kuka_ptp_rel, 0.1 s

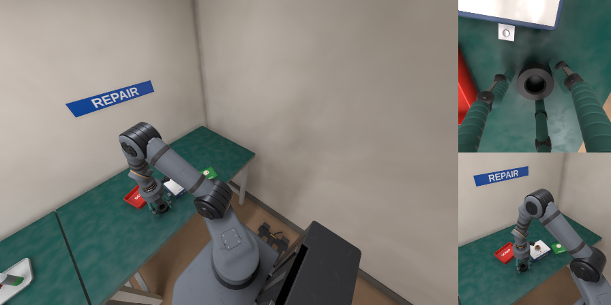R joints 23 -40 46 114 -6 23 -131, 533 38 16, 0 0 -100, -62 -79 0, 68. Torso joints 769. Camera -6 106 809, 48 -55 -69, -76 -65 0

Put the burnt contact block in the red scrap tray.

PTP_REL {A1 -0.13, A2 0.17, A3 -1.47, A4 0.41, A5 -0.27, A6 1.19, A7 0.87}
